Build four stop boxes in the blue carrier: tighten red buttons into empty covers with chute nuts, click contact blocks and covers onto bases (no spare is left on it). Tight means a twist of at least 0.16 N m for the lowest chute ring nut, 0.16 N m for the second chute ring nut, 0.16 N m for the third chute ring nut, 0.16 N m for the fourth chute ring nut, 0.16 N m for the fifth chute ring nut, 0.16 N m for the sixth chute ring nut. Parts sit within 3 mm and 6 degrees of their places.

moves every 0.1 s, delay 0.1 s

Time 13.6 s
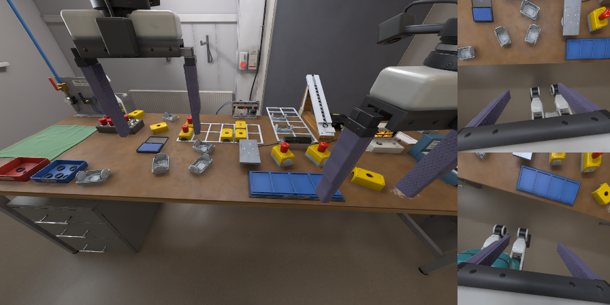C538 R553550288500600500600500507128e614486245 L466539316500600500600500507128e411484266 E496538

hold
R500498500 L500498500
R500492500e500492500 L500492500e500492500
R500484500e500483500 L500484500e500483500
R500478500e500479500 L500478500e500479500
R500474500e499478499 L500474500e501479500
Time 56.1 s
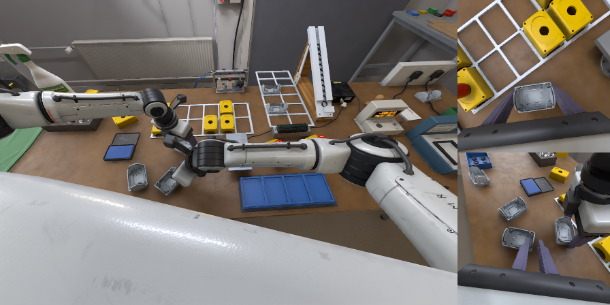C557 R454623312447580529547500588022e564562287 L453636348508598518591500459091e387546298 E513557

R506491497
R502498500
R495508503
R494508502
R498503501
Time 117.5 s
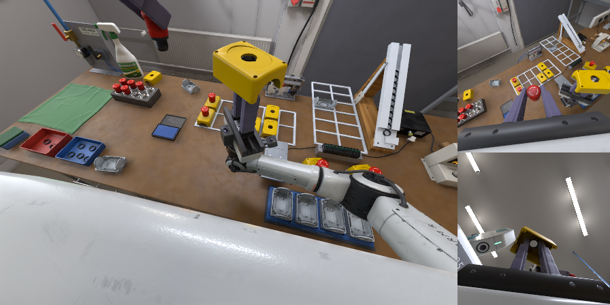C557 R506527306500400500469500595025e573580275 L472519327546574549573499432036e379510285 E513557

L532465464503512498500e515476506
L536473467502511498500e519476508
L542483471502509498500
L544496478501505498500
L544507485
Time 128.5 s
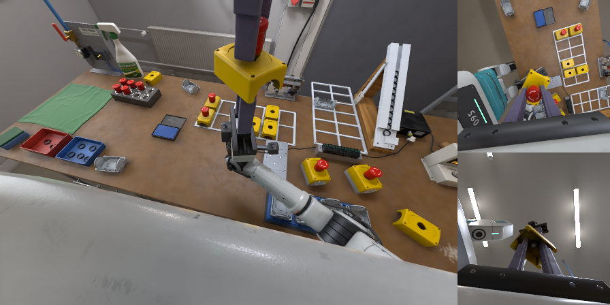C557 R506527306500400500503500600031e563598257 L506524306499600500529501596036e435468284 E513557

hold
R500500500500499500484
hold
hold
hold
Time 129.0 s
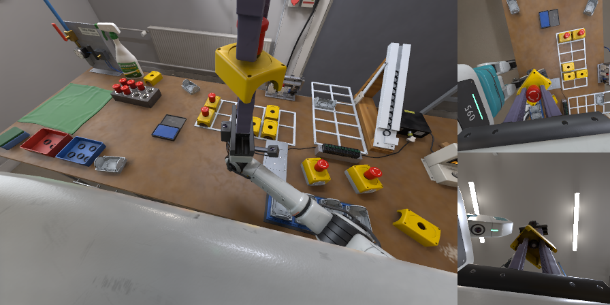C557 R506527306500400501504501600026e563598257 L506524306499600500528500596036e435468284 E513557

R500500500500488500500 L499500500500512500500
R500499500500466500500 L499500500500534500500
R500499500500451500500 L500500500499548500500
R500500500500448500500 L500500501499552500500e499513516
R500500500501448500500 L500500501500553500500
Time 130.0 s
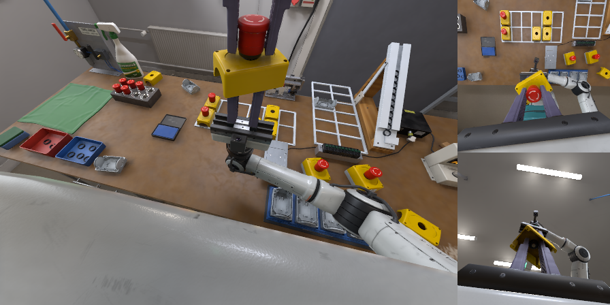C557 R506526306500400501400500504025e572586270 L506524306500600500596500471036e435480298 E513557

R500500499501447501500 L499500501500553501500e502505504
R500500500500447501500 L499500501500552501500e501499499
R501499499501447500500 L499500500500552501500e501499499
R501500499501447500500 L499500500500553500500e500498498
R501500500500447501500 L499500501500553500500e500498499
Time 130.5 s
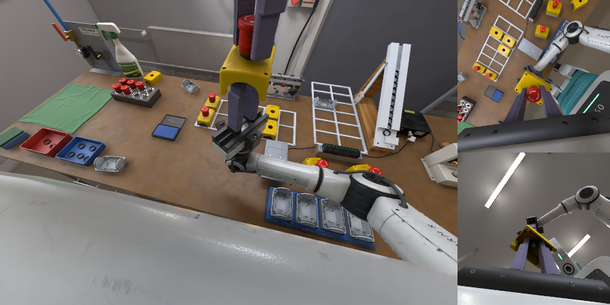C557 R506526306500400500445500416025e573578277 L506524306500600499526499403036e435482300 E513557

R501499500500447501500e500495503 L499500500500553500500e501500500
R500499500500447501500e500504498 L499500500500553500500e500499499
R501500500500447500500 L499500500500553501500e501501500
R501500500500447500500e500500500 L499500499500553501500e501500500
R501500500500447501500e500502498 L499500499500553500500e499497498
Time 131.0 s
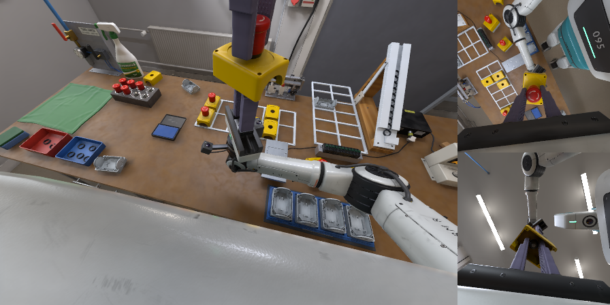C557 R506526306500400500543500410025e573576278 L506524306500600500431499428036e436482300 E513557

R500500500499447501500e499503498 L499500499500553500500e499499500
R500500501499447500500 L499500499500554500500e500499500
R501500501500447500500e500501499 L499501499499554501500e501500500
R501500501500447500500e500505497 L499500499499553501500e501501500
R500500501499447500500e500502499 L499500499499553501500e501500499
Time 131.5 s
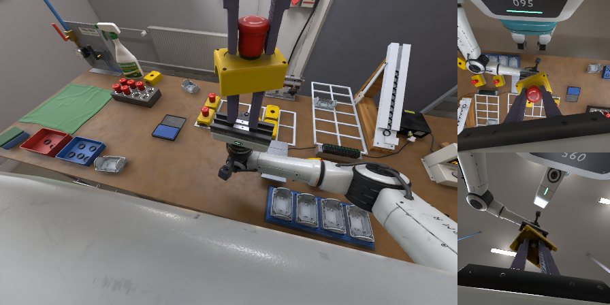C557 R506526306500400500600500490025e573577277 L506524306500600500402500522036e436482300 E513557

R500499501499447500500 L499500499500553501500e501502502
R501500500500447500500 L499500499500553500500e503507506
R501500501500447500500 L499500499499553501500
R500500501500460500500 L499500499499541501500
R501500500500481501500 L500500499499519500500e502503503
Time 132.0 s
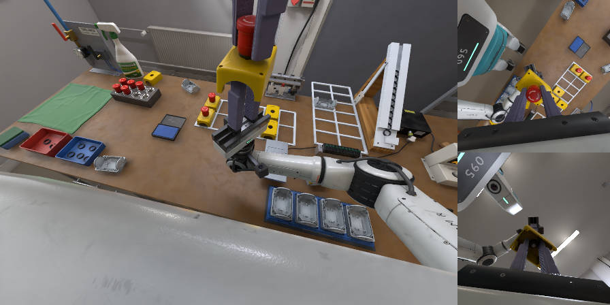C557 R506526306500400500562500578025e573572281 L506524306500600500465500594036e437486303 E513557

L500500499500505500500
hold
hold
hold
R500499500500500500510
R500499500500500500505
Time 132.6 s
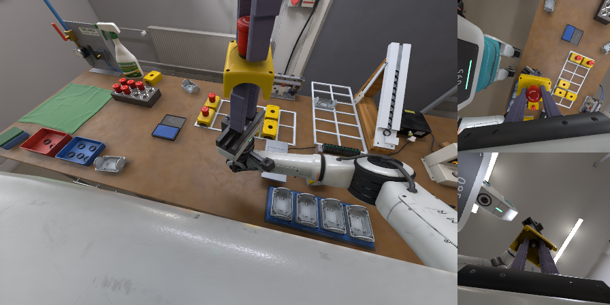C557 R506526306500400500555500584025e573572281 L506524306500600500475500597036e437486303 E513557

hold
hold
hold
R500500500
hold
hold
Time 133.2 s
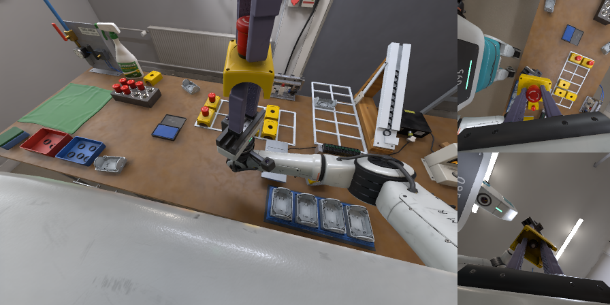C557 R506526306500400500555500584030e573571281 L506524306499600500475500597036e437486303 E513557

R500500500500512500500 L500500500500488500500
R500500500499534500500 L500500500500466500500
R500500500499549500500 L500499500500451500500e496487489
R500500499500553500500 L500499500500447500500
R500500500500553499500 L500499500501447500500e496486488
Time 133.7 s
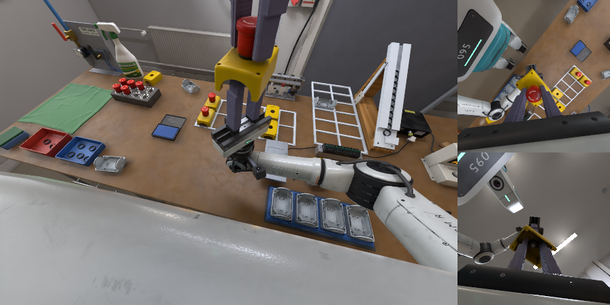C557 R506526306500400501590501543030e573576277 L506524306499600499428500569036e436482300 E513557

R500501501500553499500 L500500500501447500500
R500500500500553500500 L500500499500447500500e497486486
R500500500500553500500 L499500500500448500500
R500500500500553500500 L500499500501448500500e499486485
R500500500500553500500 L500500500501447501500e500485483
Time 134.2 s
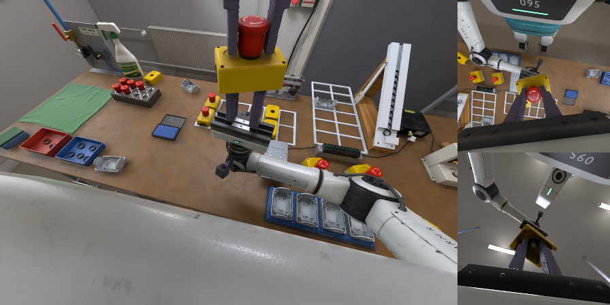C557 R506526306500400500583500445030e572584272 L505524306500600500403500474036e434474292 E513557

R500500499500552500500 L500500500500447501500
R500500500500552500500 L500500500500447500500e502487483
R499500500500553500500 L500500500501447500500e501490487
R500500500499553500500 L500499500501447500500e500497496
R500500500499553500500 L500500500500447500500e500499499
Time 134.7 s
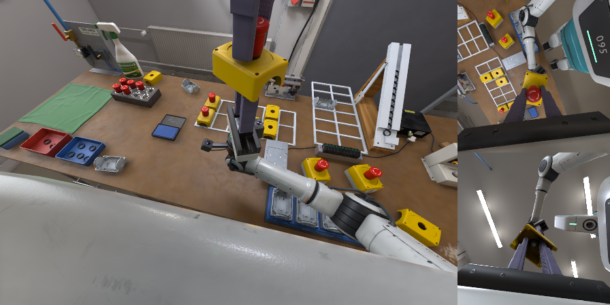C557 R506526306500400500496500400030e568592264 L505524306499600500472500404036e435469286 E513557

R500500500500553499500 L500500500500447500500e500500499
R500500500500553499500e495507492 L500500500501447500500e500501501
R500500500500552500500e498502498 L500499500501447500500e500500501
R500500500500552500500e500499501 L499500500500447500500e500499499
R500501500500553500500e501500501 L500500500500447500500e501500499
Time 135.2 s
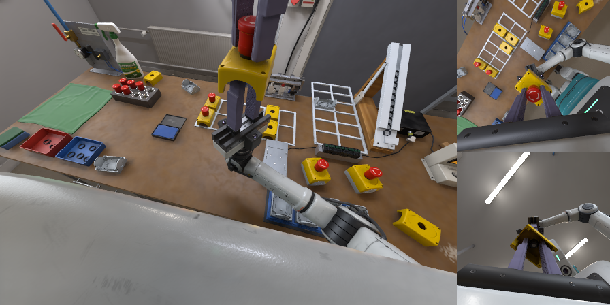C557 R506526306500400501413499451030e566595260 L505524306499600500567501426036e435469285 E513557

R500500500500553499500e501500500 L500500500500447500500e501501501
R500499500500553499500e501499500 L500500500500447500500e500500501
R500500500500553500500e500500500 L500500500500447500500e500499499
R500501500500553500500e499501499 L500500500500447500500e500500499
R500500500500553500500e499501499 L500500500501447500500e500501501
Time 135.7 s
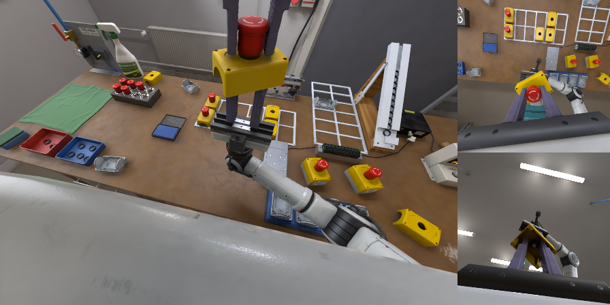C557 R506526306500400500413500549030e565595260 L505524306499600500598501519036e435468285 E513557

R500499500500553500500e500500500 L500500500501447500500e500500501
R500500500500553500500e502498502 L500500500500447500500e500498498
R500500500500553500500e499501497 L500499500500447500500e500498497
R500500500500541499500 L500499500501460500500
R500500500499519500500 L500500500500481500500
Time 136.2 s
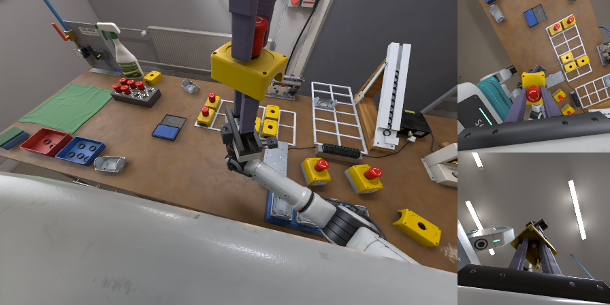C557 R506526306500400500494500600030e564596259 L505524306499600500537501593036e435468284 E513557

hold
R500500500500500500500 L500500500
R500500500500500500485
hold
hold
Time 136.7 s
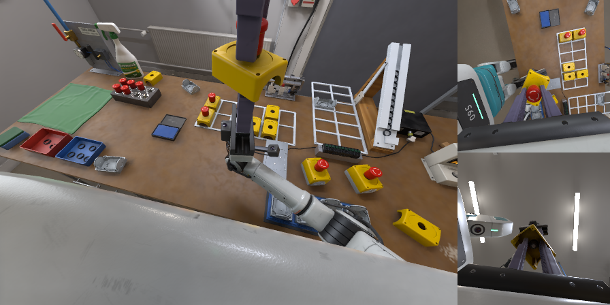C557 R506526306500400501504501600030e564597258 L505524306499600499528501596036e435468284 E513557

hold
hold
hold
R500500500500487500500 L500500500500512500500
R500500500500465500500 L500500500500534500500
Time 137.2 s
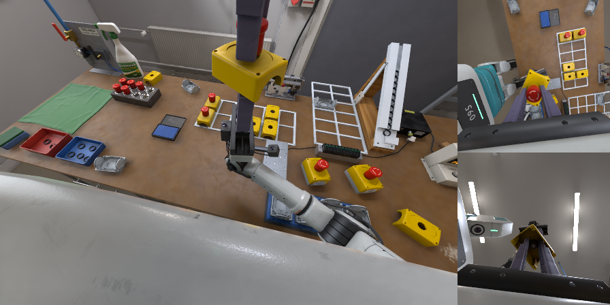C557 R506526306501400501495501600025e564596259 L505524306499600500535501593036e435468284 E513557

R500500500500452500500 L500500500500548500500
R500500500501448500500 L500500501500552500500
R500500500501447500500e511484517 L500500501499553500500e499513516
R500500499500447500500 L500500501499553500500
R500499499501447500500 L500500500500553500500
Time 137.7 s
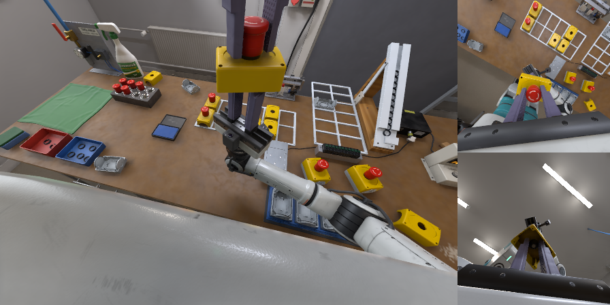C557 R506526306500400501414500551025e570589267 L506524306499600499598501522036e435476294 E513557

R500500499501447500500 L499500500500553500500e501513512
R500500499501447500500 L499500501500553500500
R500499499501447500500 L499500501500553500500e503511511
R500500499501447500500 L499500501500553501500e502504504
R500500499500447500500 L499500501500553501500e502500500
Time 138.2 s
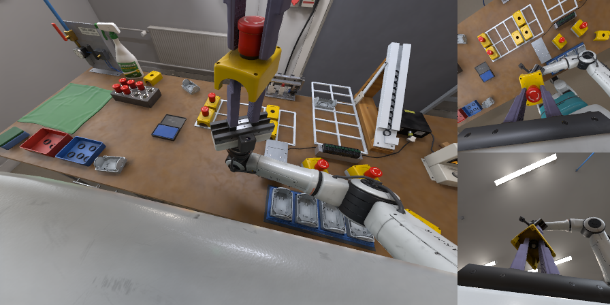C557 R506526306500400501412499453025e573581274 L506524306500600500569500428036e435482300 E513557

R501500499500447500500 L499500500500553501500e502499500
R501500499501447500500 L499500500500553501500e501498498
R501500500501447501500e500494505 L499500500500553501500e501498498
R501499500500447501500e499500500 L499500500500553500500e501500500
R501500500500447501500e500501499 L499500500500553500500e500499500
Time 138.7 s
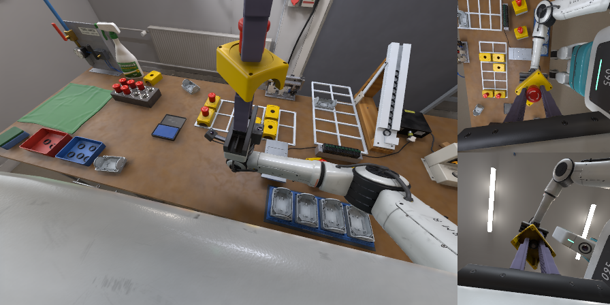C557 R506526306500400500494500400025e573577277 L506524306500600500474500403036e435482300 E513557

R501500500500447501500e499500500 L499500500500553501500e501501501
R501500500500447501500e499500501 L499500499500553501500e501500500
R501500500500447501500e500502499 L499500499499553500500e499497497
R501500500500447500500 L499500499499553500500e500499499
R501500501500447500500e500500499 L499500499499553501500e500500500
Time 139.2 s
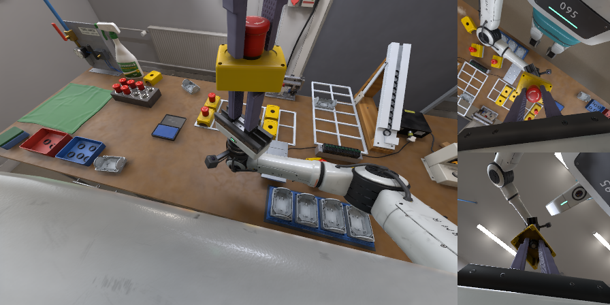C557 R506526306500400500582500442025e573576278 L506524306500600500404500470036e435482300 E513557

R500500501500446500500e500502498 L499500499500554501500e501500500
R500500500499446500500e500503498 L499500499500554500500e500501501
R500499499499446500500 L499500499499554500500e500500500
R501499500500446501500e500500500 L499500500500554500500e501502502
R501499500500459501500 L499500500500542500500
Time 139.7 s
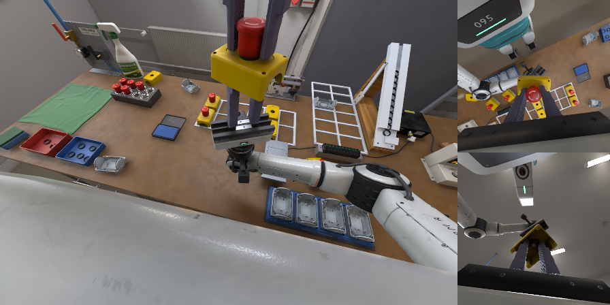C557 R506526306500400500592500540026e573576278 L506524306500600500425500566036e435482300 E513557

R501500500500481500500 L499500500500520501500
hold
R501500500500499501500
hold
hold
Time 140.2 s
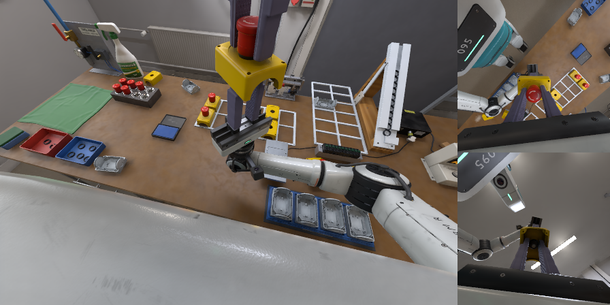C557 R506526306500400500583500555025e573576278 L506524306499600500438500578036e436484301 E513557

hold
R501500501500477500500 L500500499499523500500e501504503
R501500501500458500500 L500500499499542500500
R500499501500470500500 L499500499500531500500
hold
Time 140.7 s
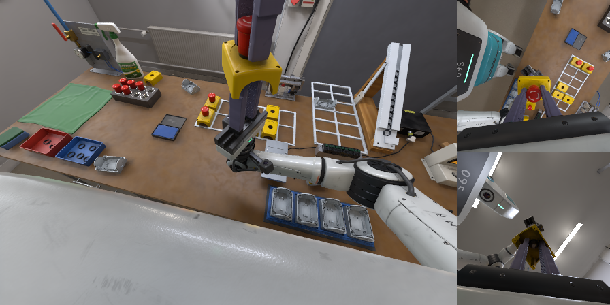C557 R506526306500400500556500583025e573573280 L505524306500600500473500596036e437486303 E513557

R501499500500498501500 L500500499
R501500500
hold
hold
R500499500499500500510
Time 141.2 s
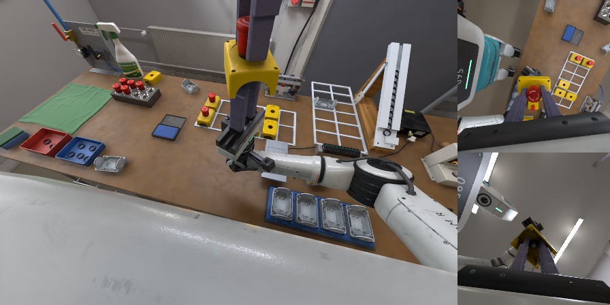C557 R506526306500400500554500584025e573573280 L505524306500600500474500597036e437487304 E513557

R500499500499500500506
hold
hold
R500500500
hold
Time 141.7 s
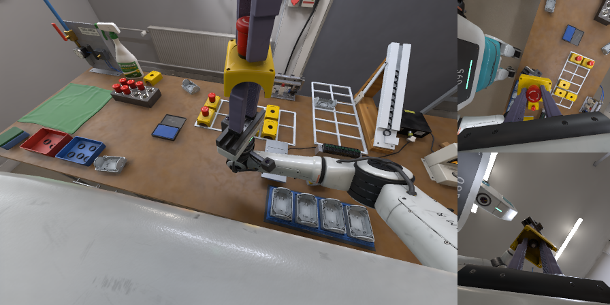C557 R506526306500400501554501584031e573573280 L505524306499600500474500597036e437487304 E513557

hold
hold
L500489500500495500500
L499478500500489500500e504486490
L496475500500486500500e502484488
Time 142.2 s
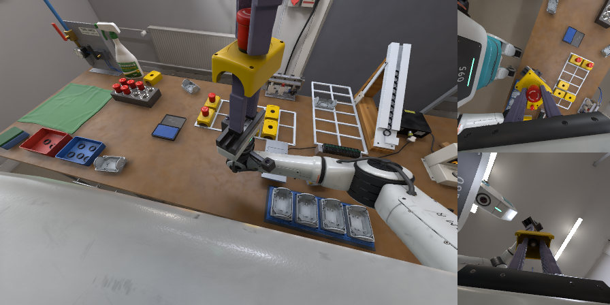C557 R506526306500400501554501584031e573573280 L505519306499600500466500594036e438484301 E513557

L490478502501485500500e495486488
L472487507500484500500e477492491
L455496511500483500500e459497493
L445500512500482500500e451500490
R501499502499501500515 L444500513500481501500e452501486
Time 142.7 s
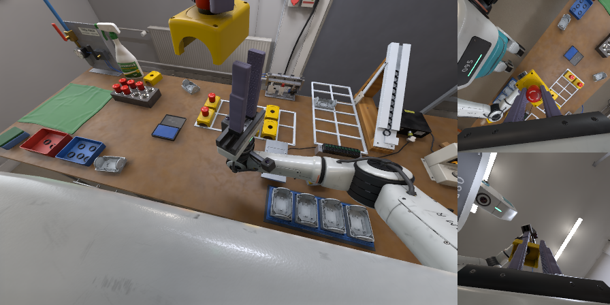C557 R506526306500400501554501584031e573573280 L487514310500600500438500579036e422480296 E513557

R511496516494504502500 L447504516500482501500e457505487
R522493533489507504500 L451512521500483501500e461510490
R528492545484510504500 L463526524500483501500e469516496
R532492550481511504500 L476540524500484500500e476520502
R535495552480511505500 L488549522500486501500e482521506
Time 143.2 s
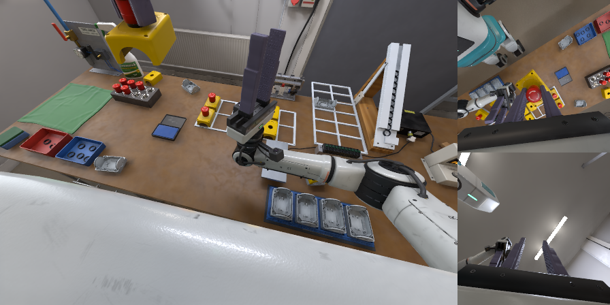C557 R518522325507403523565522573046e579573278 L464525321500600499416500554036e402487292 E513557

R535497552479510505500 L495552520500486500500e488520508
R535501552478509504500 L498554519500486500500e490519507
R536506552477508504500 L498554518500487500500e493519508
R536511551477506505500 L499554517501487500500e494519508
R536515549476504506500 L500554517501487500500e496519509
